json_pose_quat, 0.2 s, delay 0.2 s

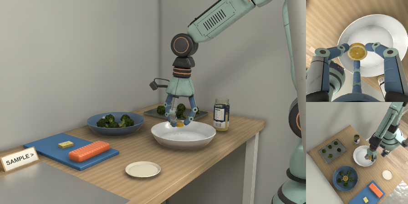R 350 97 941, 7 6 -100, 28 -96 -3, 43, tips 0 -29 147, 26 15 147, -27 15 147. Base. Camera -208 927 1238, 61 -76 -23, -78 -62 -1
{"arm": {"position": [0.350, 0.097, 0.941], "rotation": [0.023, -0.989, -0.143, -0.038], "gripper": 0.043, "thumb": [0.000, -0.029, 0.147], "index": [0.026, 0.015, 0.147], "middle": [-0.027, 0.015, 0.147]}, "base": [0.000, 0.000, 0.000]}

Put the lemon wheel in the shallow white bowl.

{"arm": {"position": [0.360, 0.044, 0.931], "rotation": [0.006, -1.000, -0.008, 0.003], "gripper": 0.029, "thumb": [0.000, -0.025, 0.146], "index": [0.021, 0.012, 0.146], "middle": [-0.024, 0.013, 0.146]}}
